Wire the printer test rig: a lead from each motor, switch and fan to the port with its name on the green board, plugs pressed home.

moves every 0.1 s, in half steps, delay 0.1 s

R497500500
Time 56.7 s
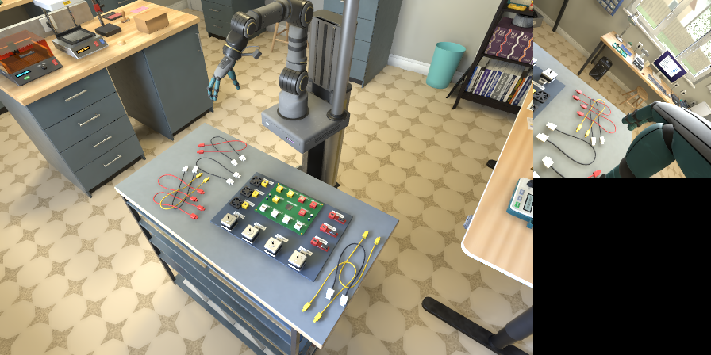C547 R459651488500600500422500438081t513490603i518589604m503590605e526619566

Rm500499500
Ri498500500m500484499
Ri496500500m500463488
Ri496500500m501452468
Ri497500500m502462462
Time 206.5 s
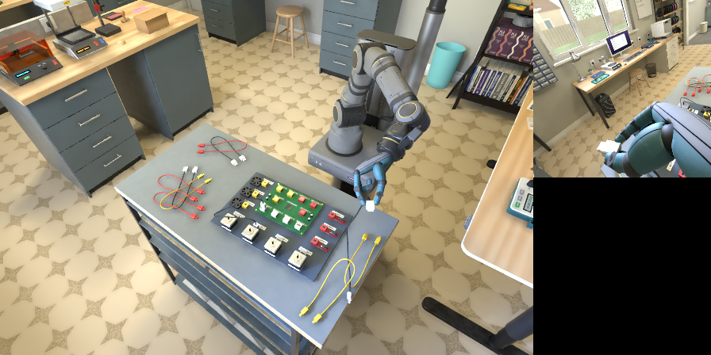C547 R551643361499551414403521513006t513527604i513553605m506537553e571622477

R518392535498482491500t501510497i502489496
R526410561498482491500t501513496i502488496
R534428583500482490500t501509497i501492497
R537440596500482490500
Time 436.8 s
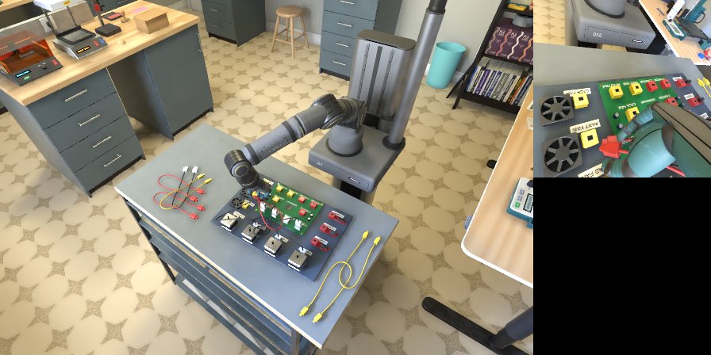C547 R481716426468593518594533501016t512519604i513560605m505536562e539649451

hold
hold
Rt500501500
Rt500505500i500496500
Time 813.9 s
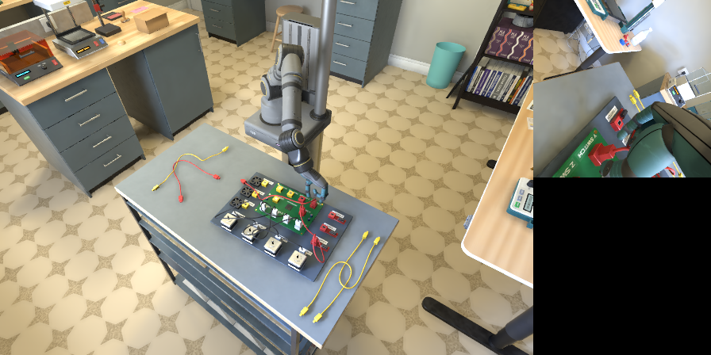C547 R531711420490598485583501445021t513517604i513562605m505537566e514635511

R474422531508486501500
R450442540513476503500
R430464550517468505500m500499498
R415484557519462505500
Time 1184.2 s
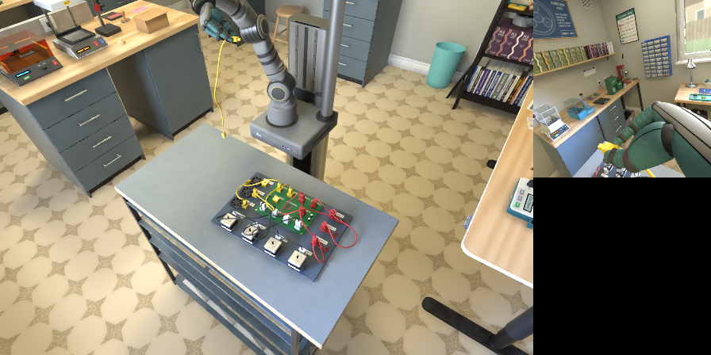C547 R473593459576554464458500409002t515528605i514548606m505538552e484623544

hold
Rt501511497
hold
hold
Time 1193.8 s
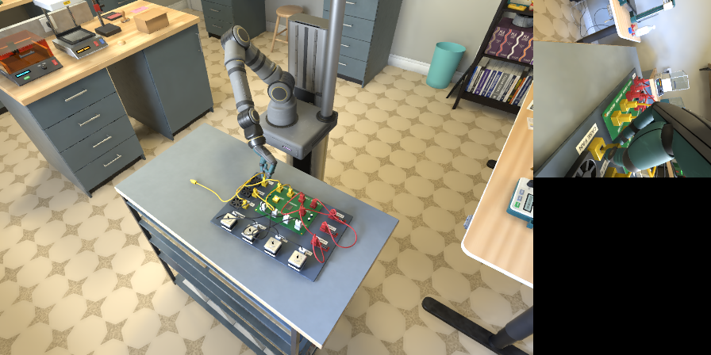C547 R489716448479590463581495442000t515530605i513549606m505538552e465634545

hold
hold
R500500500502500499500
hold
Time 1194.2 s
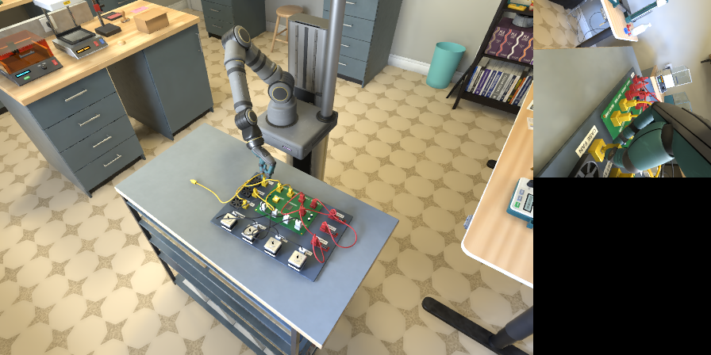C547 R489716448481592467580495441000t515530605i513549606m505538552e466633544

hold
R500500500509500495500
R499500498520500489500t501514495i503484493
R497500497526500484500t501511496i503486495
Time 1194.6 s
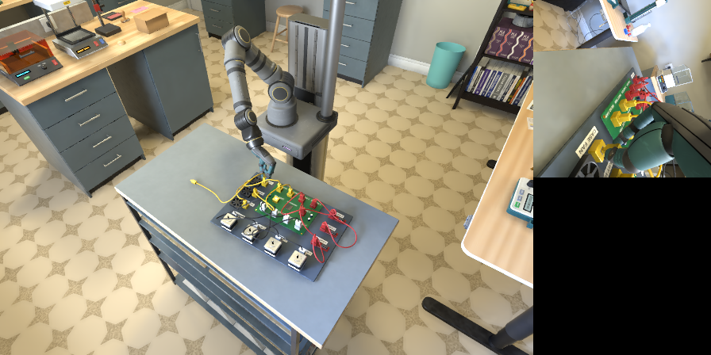C547 R489716448483594469580495440000t515530605i513549606m505538552e467633543

R496500495527502483500t500510497i502488496
R496500495527502483500t501511496i502487495
R496500495527502486500t501510497i501489496
R496500495527500486500t499509498i501490497
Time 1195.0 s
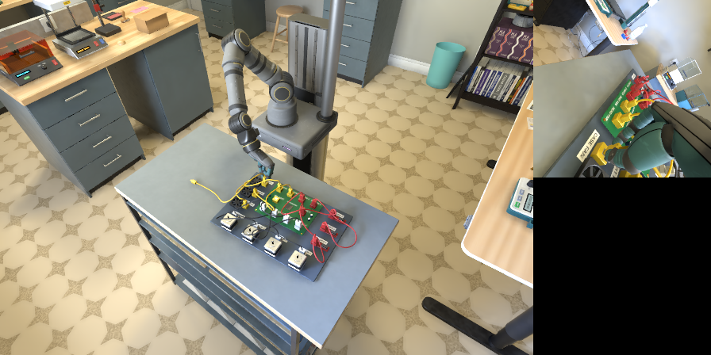C547 R489716447493599486579497439000t514530605i514548606m505538552e467633538

R497500497527500486500t499508498i501492498m500500501
Rt499509497i501491497
R497502500509502495500t500511497i502488496
Rt501512496i502487495
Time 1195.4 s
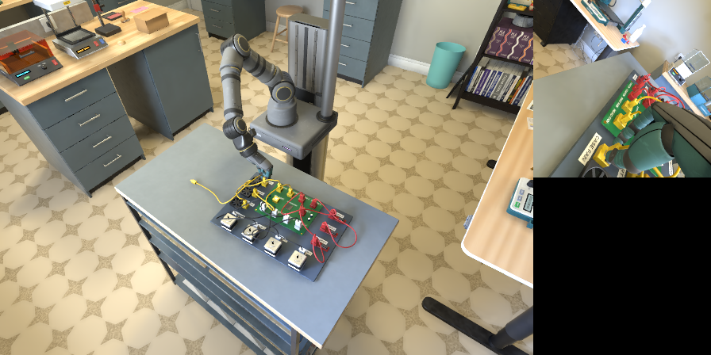C547 R489716447500600500579500439001t513529605i513549606m505538553e466635532

Rt501513496i502486495
Rt502514496
Rt502514495i503485494
R498502501500504500500t502515495
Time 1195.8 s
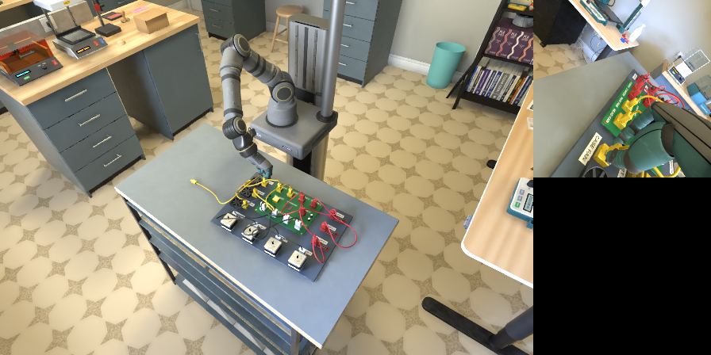C547 R488716447500600500579500438001t512530605i513548606m505538553e466635532

R500502500500508500500i503484494
R500502500500512500500
R500502500500514500500
R497504500
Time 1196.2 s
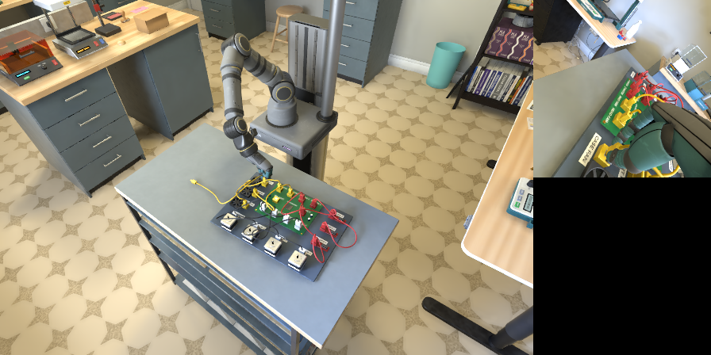C547 R489716447500600500576500435001t512530605i515548606m505538553e467635532

R498506501
hold
R500508500
hold
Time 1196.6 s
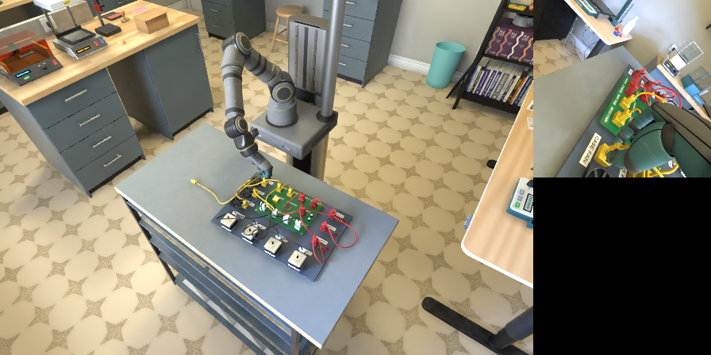C547 R489716447500600500573500432001t512530605i514548606m505538553e468634532

R497508500
hold
hold
R498506501500504500500
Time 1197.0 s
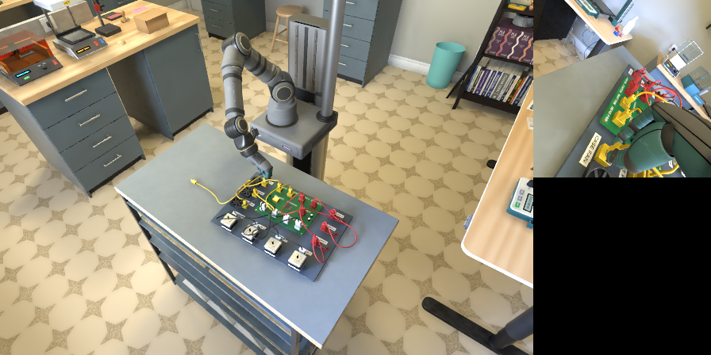C547 R489717447500600500573500432000t512530605i515548606m505538553e467634532

R497506500500508500500
R497506500500510500500
R497506500500510500500
hold
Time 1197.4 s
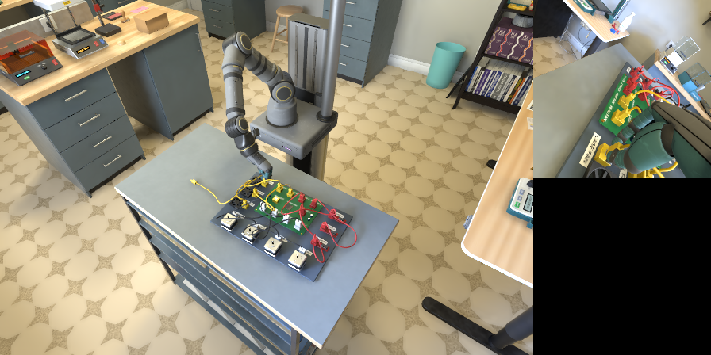C547 R488717447500600500570500429000t512530605i515548606m505538553e468633533

hold
hold
R497506500
hold
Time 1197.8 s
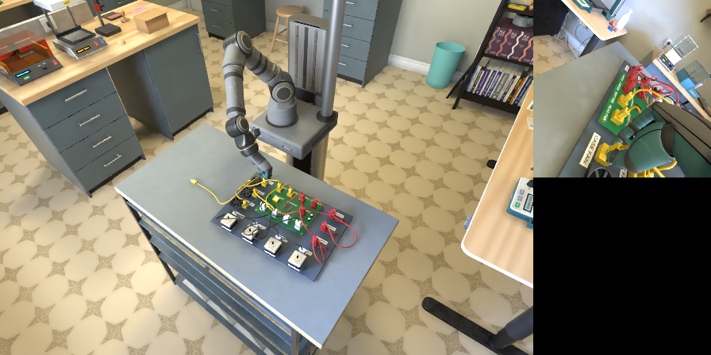C547 R488717447500600500569500428000t512530605i515548606m505538553e469633533

hold
hold
R498508501500502500500t503519493i502480492
R500508500500504500500t503520492i503479491
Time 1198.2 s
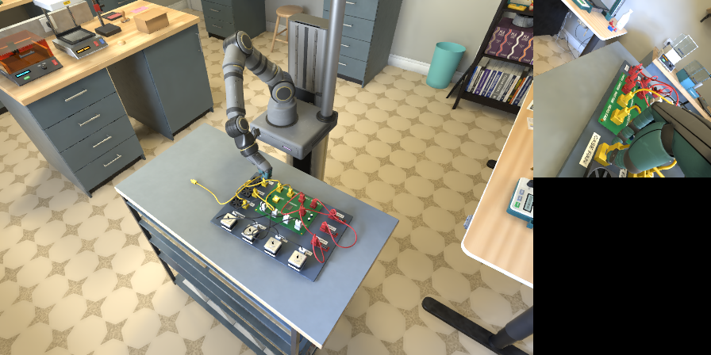C547 R488717447500600500569500428000t512530605i515548606m505538553e469633533

R499508498500506500500
R497508500
R497510500
R497512500
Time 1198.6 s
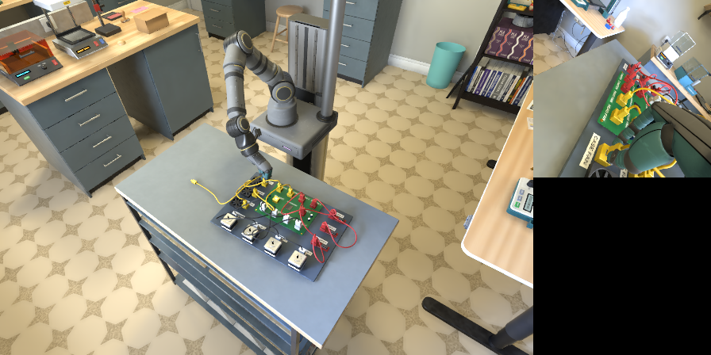C547 R489717447501600500567500426000t511530605i513548606m505538553e469633533

R497514500
R497514500
R497514500
R497514500
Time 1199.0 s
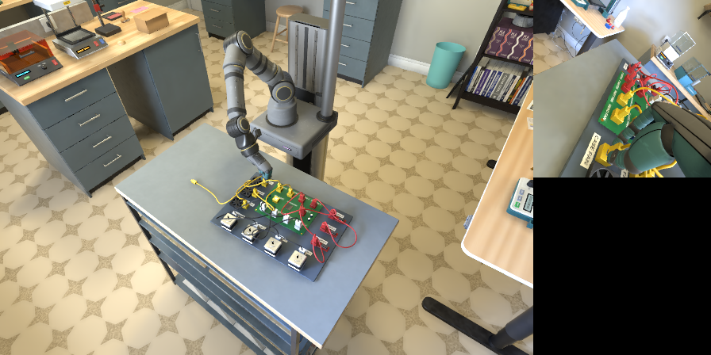C547 R489717447501600500567500426000t511530605i513548606m505538553e469633533

hold
hold
hold
R499500498
hold
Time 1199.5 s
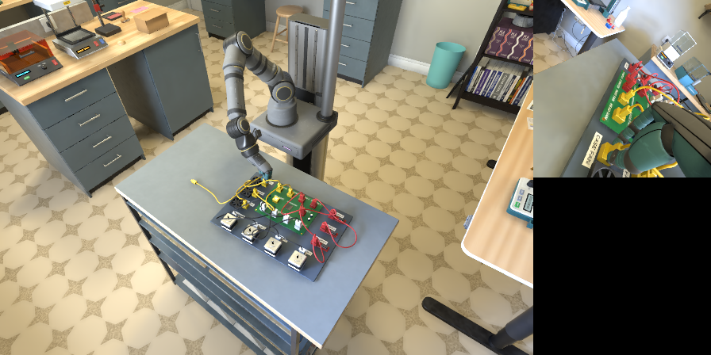C547 R489718447501600500567500426000t511530605i513548606m505538553e468633532

R499500498500500500500
hold
R499500498
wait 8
Rt504519493i504481492
Rt503509496i502492496m500499502
Rt502495499i500507499m500499504
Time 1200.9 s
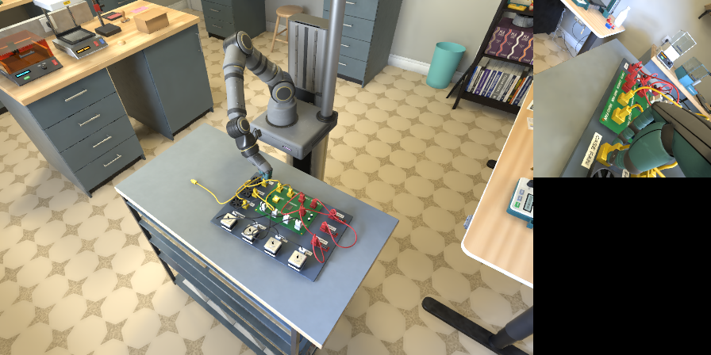C547 R489718447501600500567500426001t511529605i513548606m505538553e469633533

Rt501488500i499514500m500499505
Rt501487500i499515500m500500505
Rm500500505
Rt500496500i500504500m500500504
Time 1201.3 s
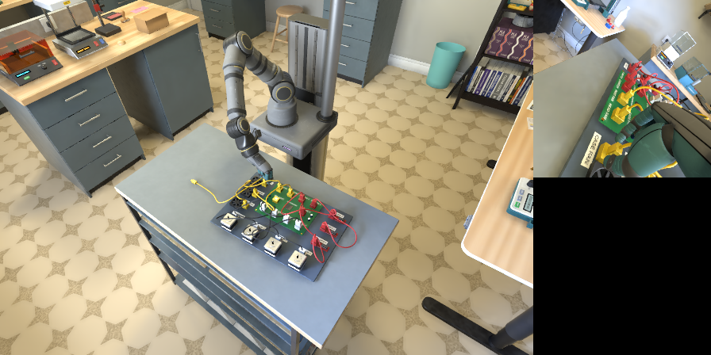C547 R489718447501600500567500426014t512521605i513558606m505536557e469633533

Rm500501507
Ri500499500m500501507
R498502501m500501506
R496496501
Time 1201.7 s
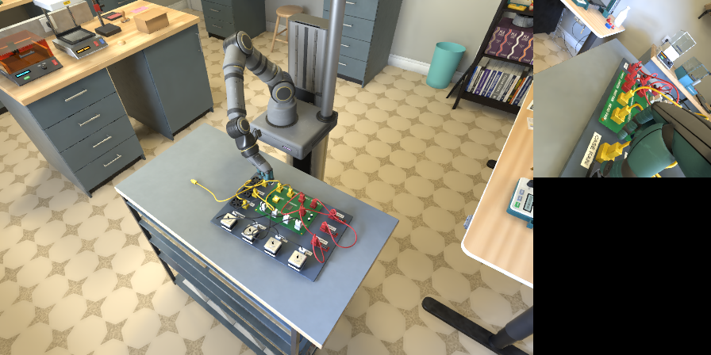C547 R489718447501600500567500426021t513516605i513563606m505537563e469633533

R496480501m500500502
R497456500
R500428500
R497414500498498501500m500500499
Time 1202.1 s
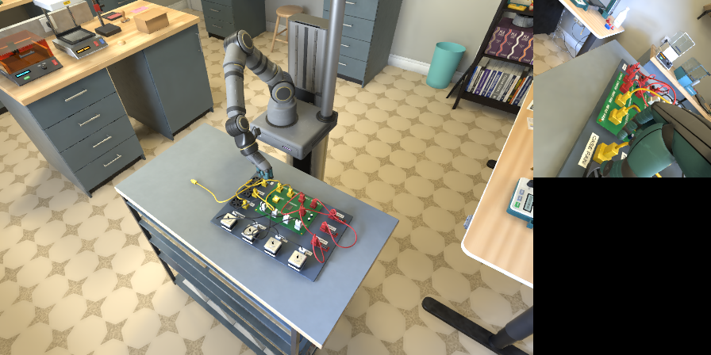C547 R488715447501600500567500426020t513517605i513562606m505537567e470632534

R493416503501490502500
R485432504504478502500m500499498
R478454508505466503500m500499498
R473472509507460505500
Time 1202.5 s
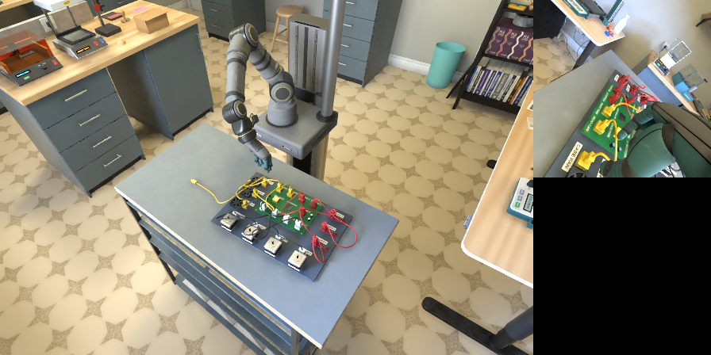C547 R487701447499600501571501430020t512517605i513562606m505537566e474628537

R470484511507456505500m500500498
R470488511508454507500
R472492513508454507500
R472496513506454508500m500500499
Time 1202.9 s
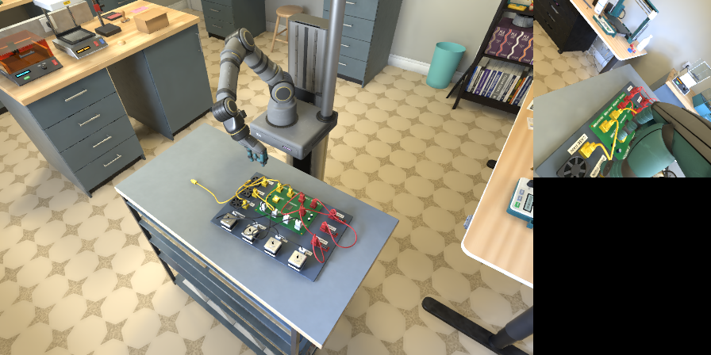C547 R482696449496600504587506450020t512517605i513562606m505536563e470632534

R472498513506454508500
R472500513505454509500
R472498513505454509500
R472498513505454509500
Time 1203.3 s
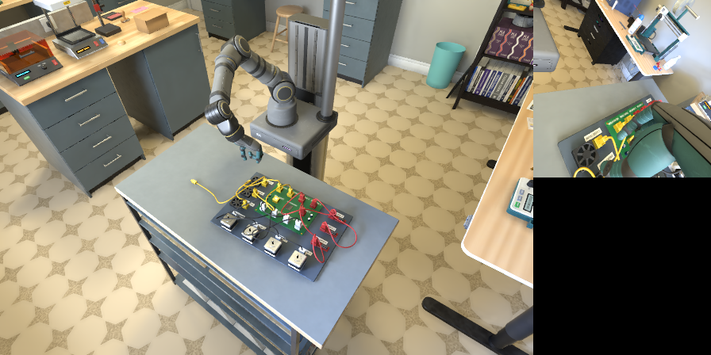C547 R477696451489599505597511477020t512517605i513562606m505536563e466636529

R472500513505454509500
R472502513505454509500
R472504513506454511500
R472506513506454511500
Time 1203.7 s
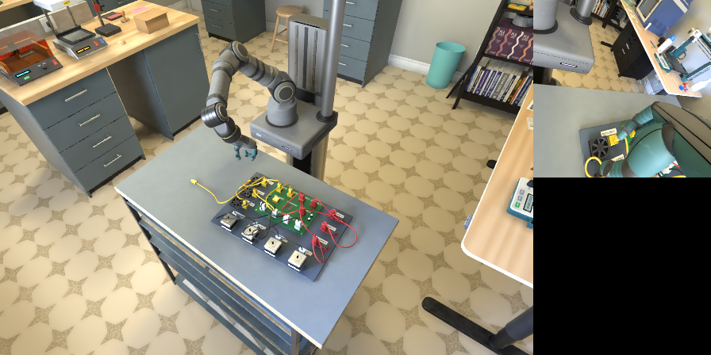C547 R471696454482598503598518509020t512517605i513562606m506536563e465640523

R472508513504454512500
R470510514503456510500
R470512514502454512500
R470516514502456512500
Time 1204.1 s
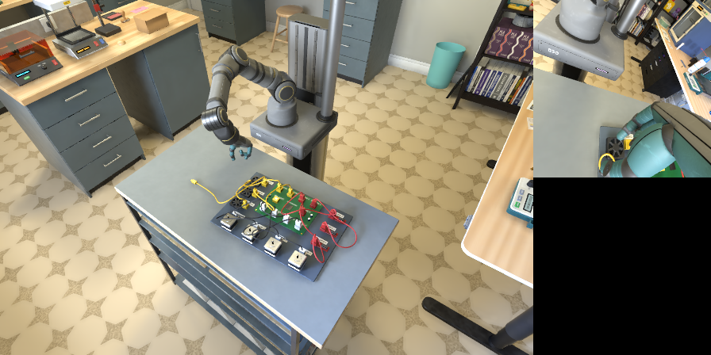C547 R467697456476597500592523533020t512517605i513562606m505536563e465641521

R470516514503454513500
R471516515503456513500
R471516515501454514500
R471516515500456513500
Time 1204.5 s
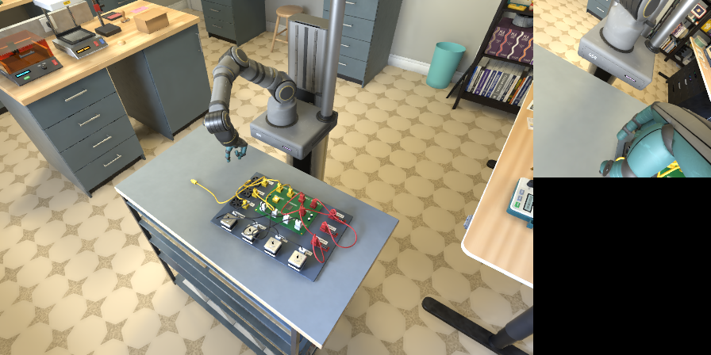C547 R461700458470595494577528557020t512517605i513562606m505536563e465642520

R471518515500456513500
R470518514499456514500
R469516515499456514500e496492521
R470516517496454514500
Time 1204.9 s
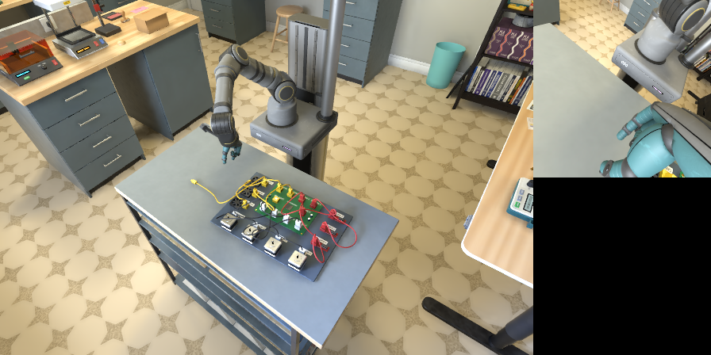C547 R456703460465592485556534576020t512517605i513562606m506536563e465640523

R470516517496456514500
R470518517496456514500
R469516515494456512500
R470516514493460511500
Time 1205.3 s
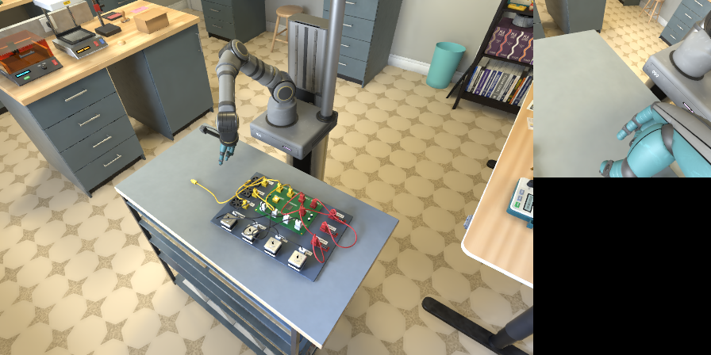C547 R451706462463589472530540587020t512517605i513562606m505536563e465638527

R476512512495468509500
R485508510495478507500
hold
R497500503498496501500
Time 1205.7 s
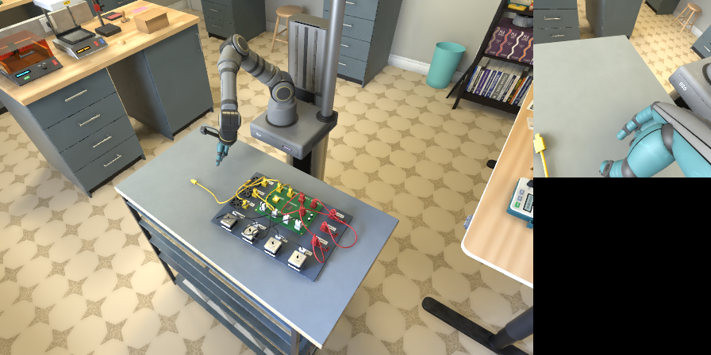C547 R446709464465586462509544590020t512517605i513562606m506536563e465636533

hold
hold
R499500498497504497500t500501500i500499500
R496500498492510491500t501506499i501494499m500500499
R495500497484518487500t500502500i500497500m500501500
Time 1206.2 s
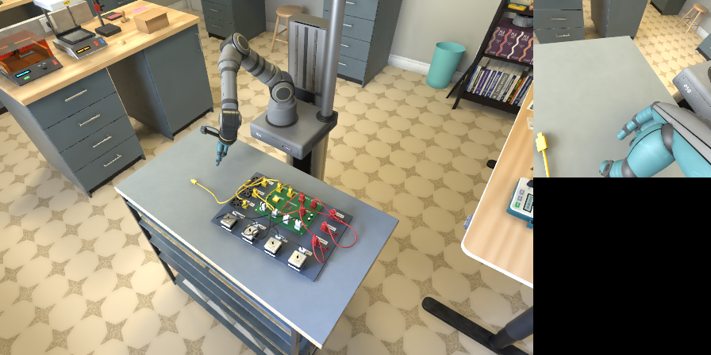C547 R446709464465585460507544589020t513517605i513562606m505536563e465635533

R493500498478522482500t500505499i500495499
R495500497474526480500t501510498i501490498m500500498
R495500497472526481500t500502500i500498500m499500500
R493500495471526483500t500498501i500503501e489506540
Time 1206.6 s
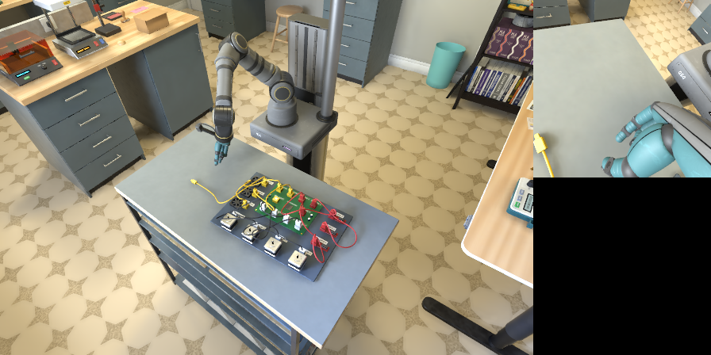C547 R445709464468583455522553582011t513522604i513556605m506537562e464636537

R493500495469526487500m500500501e491506543
R495500497469526487500
R495500497472526487500
R495502497473528483500
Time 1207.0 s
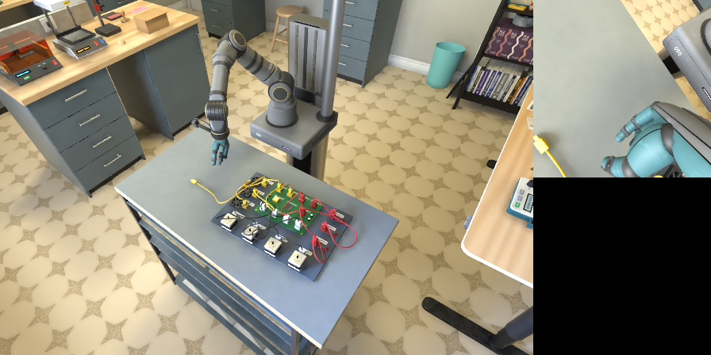C547 R444709462467576444542565564014t513521605i513558606m505537562e462637546

R493502495475528482500
R493502495474530480500
R495500494472532481500
R495500494471532483500
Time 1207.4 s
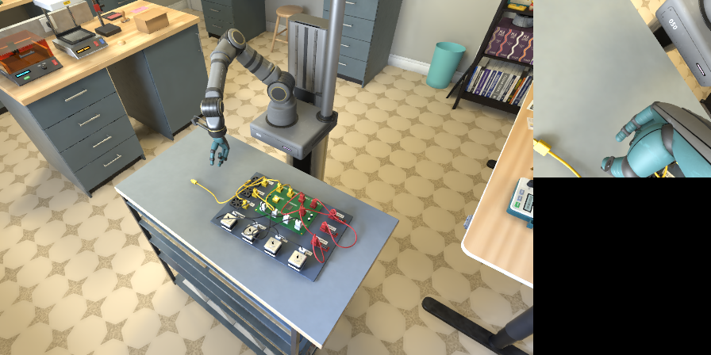C547 R444709462465571439557568547014t513520605i513558606m505537562e461638550

R496500495470532485500
R495500494472530487500
R495500494474532487500
R495502494476532483500
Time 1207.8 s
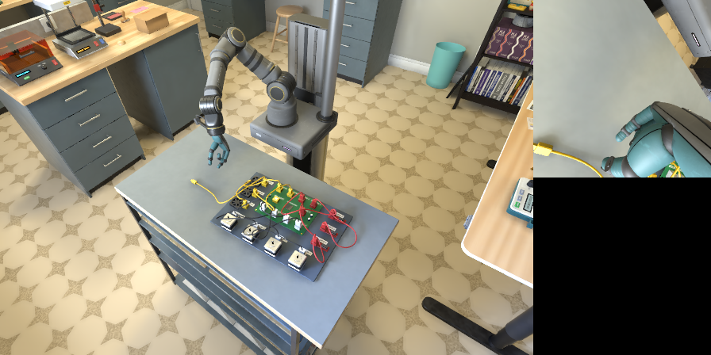C547 R443709460459563435570568522014t513520605i513558606m505537562e461639557

R495502494478532482500
R495500494478532482500
R497500493476532483500
R495500494476534486500
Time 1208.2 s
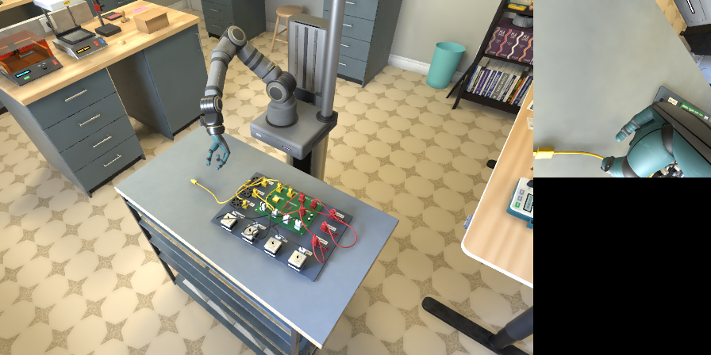C547 R442709459452559435579561497014t513520605i513558606m505537562e461640560

R497500493474534487500
R495500491476536486500
R495500491477536485500
R492500491479536484500
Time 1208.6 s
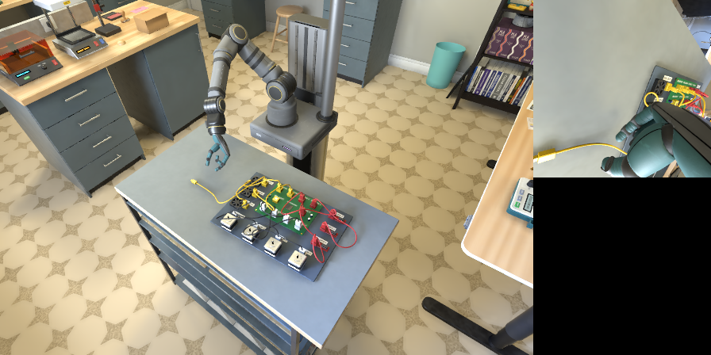C547 R441709458443554437581552471014t513520605i513558606m505537562e463639563

R495500491479536484500
R494500489480536485500
R495500491480538485500
R494500489480538485500
